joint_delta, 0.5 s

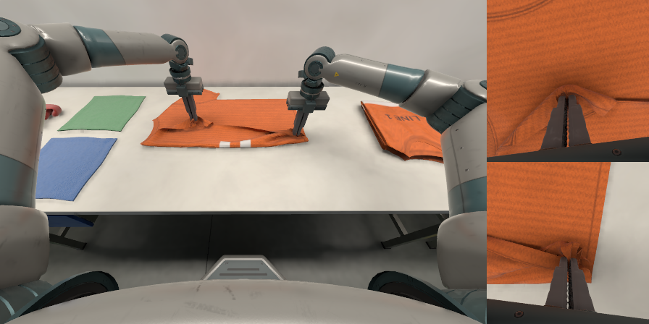R joints 90 39 -88 96 -91 92 -123, 642 -220 833, 1 0 -100, -1 -100 0, 4. L joints 105 28 -116 75 108 -76 41, 726 219 843, 1 0 -100, -2 -100 0, 4. Torso joints 570. Base. Head 0 52. Camera 131 0 1288, 61 0 -79, 0 -100 0

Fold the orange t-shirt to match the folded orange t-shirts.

R498523503566506504543498 L518534493590487514551499 B529500499
